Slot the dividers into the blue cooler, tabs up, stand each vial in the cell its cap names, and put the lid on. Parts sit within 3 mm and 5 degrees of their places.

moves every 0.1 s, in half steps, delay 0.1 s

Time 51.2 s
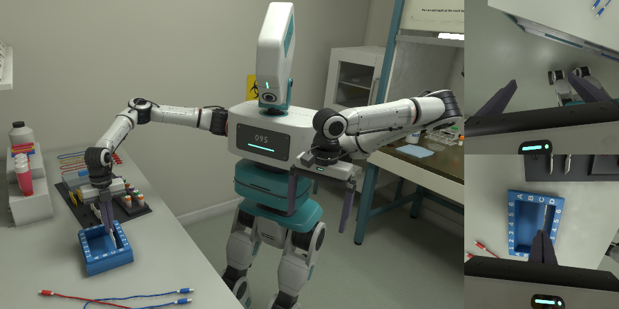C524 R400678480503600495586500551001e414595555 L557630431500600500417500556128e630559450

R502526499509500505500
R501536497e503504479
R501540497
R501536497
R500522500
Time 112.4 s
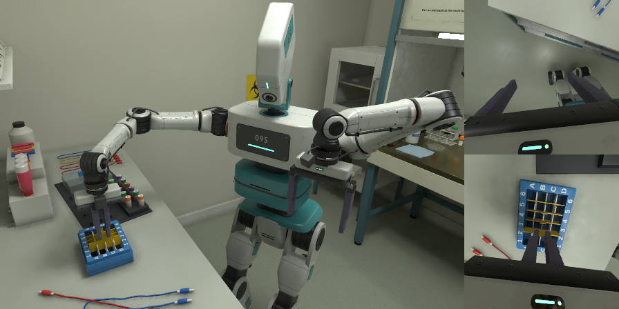C524 R399678471499600500586501551016e415602544 L557630431500600500417500556128e630560450

R500522500
R500508500
hold
hold
R500500500500500500510
R500500500500500500505
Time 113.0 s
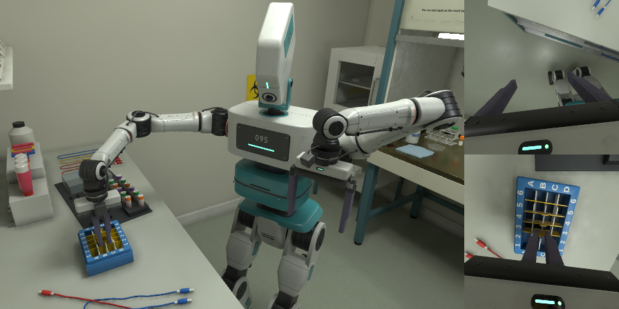C524 R398683471500600500586500551016e416604543 L557630431500600500417500556128e630560450

hold
hold
hold
hold
R500498500
R500488500
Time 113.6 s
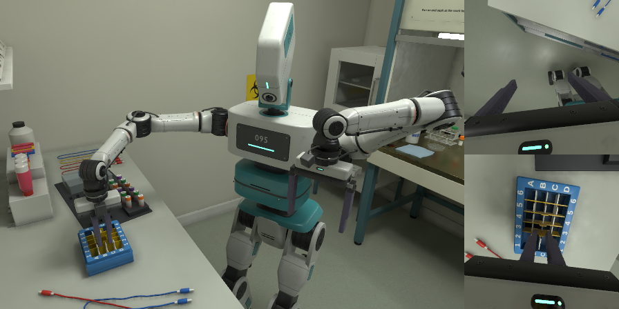C524 R398683471500600500586500551021e416604543 L557630431500600500417500556128e630560450

R498476501
R495458509
R491448522500502500500e496474529
R480458547500514500500e491478546
R472478571500526500507e489486570
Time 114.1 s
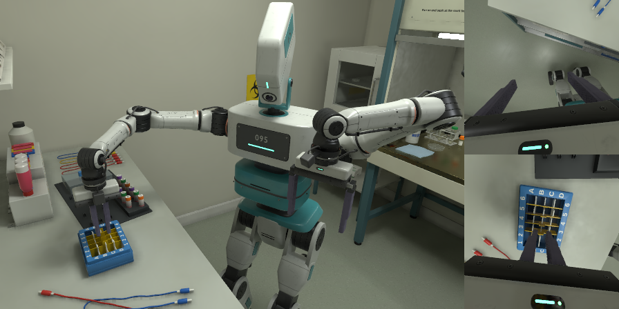C524 R397673474500600500587500549021e415600546 L557630431500600500417500556128e630559450

R465492581500532500500
R465496581500536500500
R467500580502536499500
R467500580502536499500
R467500580500536500500
